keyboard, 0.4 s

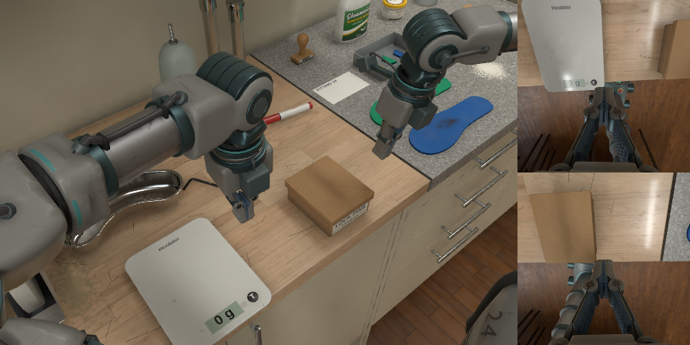R 194 545 571, -15 99 7, 80 7 60, 0. L -42 496 403, -2 100 9, 84 -3 54, 0. Base. Camera 679, -3 72 69, 100 4 0

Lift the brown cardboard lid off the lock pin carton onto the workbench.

R> d1 f13 w3 q1 j1 L> d67 f39 w48 i4 q2 j1
